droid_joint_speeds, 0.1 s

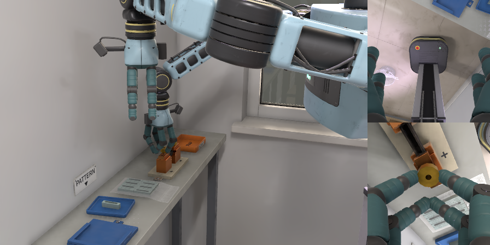R joints 91 73 -121 87 91 -60 -114, 439 -460 87, 0 0 -100, -62 79 0, 17, tips 18 -17 130, 19 17 131, -19 6 127, -19 -4 127. L joints 103 13 -88 78 -78 97 -23, 485 1 359, 0 0 -100, 0 -100 0, 112, tips 19 66 131, 19 -66 131, -19 -66 131, -19 66 131. Torso joints 786. Base. Camera 478 938 618, -8 -95 -30, -100 8 1

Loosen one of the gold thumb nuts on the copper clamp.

[0.02, 0.11, -0.03, 0.18, -0.09, 0.02, -2.14, 0.97, 0.000, -0.100, 0.050, -0.010, 0.160, 0.090, 0.000, 0.100, 0.060, 0.000, -0.090, 0.060, -0.01, -0.01, -0.01, 0.00, -0.01, -0.01, 0.00, 0.00, 0.000, 0.000, 0.000, 0.000, 0.000, 0.000, 0.000, 0.000, 0.000, 0.000, 0.000, 0.000, 0.005, 0.000, 0.000, 0.00]
